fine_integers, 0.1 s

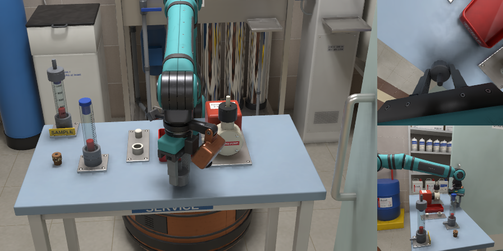R 830 -212 896, 0 -1 -100, -71 70 0, 45. Camera 1802 -422 1610, -84 20 -50, 24 97 -2
83021,-21200,89550,12177,-28947,87,4471

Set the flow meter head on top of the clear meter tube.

81563,-23184,95555,15072,-27558,73,3573
